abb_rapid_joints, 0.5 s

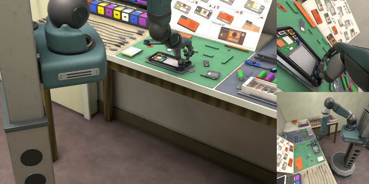R joints -24 50 125 -45 -14, 524 213 20, 29 -4 -96, 79 57 22, 4, tips 18 32 107, 18 60 108, 7 44 65. Torso joints 694. Base. Camera -100 -1131 767, 26 82 -51, 95 -30 0
MoveAbsJ [-24.0,49.6,125.0,-45.2,-14.5], vmax, fine, tool0;
g_MoveTo 4.4;
Set_thumb [18.2,32.5,106.6];
Set_index [18.1,59.9,107.9];
Set_middle [6.6,43.9,64.9];
Set_torso [694.2];
Set_base [0.0,0.0,0.0];

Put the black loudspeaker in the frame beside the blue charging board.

MoveAbsJ [-23.9,50.4,124.4,-45.5,-14.5], vmax, fine, tool0;
g_MoveTo 2.5;
Set_thumb [17.1,33.4,105.6];
Set_index [18.1,58.5,107.0];
Set_middle [6.6,43.2,69.6];
